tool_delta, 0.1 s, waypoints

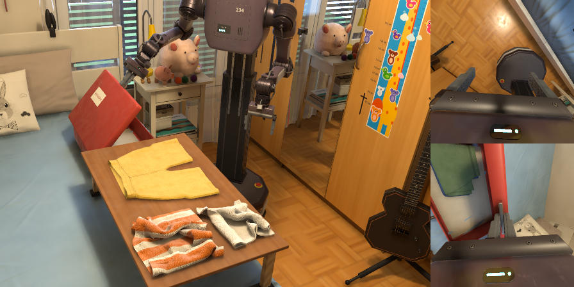R -384 825 1988, -58 75 -32, -66 -66 -36, 7. L 259 925 1790, 0 100 0, -94 0 33, 110. Base. Camera 1751, 3 49 87, 100 -6 0

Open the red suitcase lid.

R475511510514493507498 L501500500500500500500 B500500500
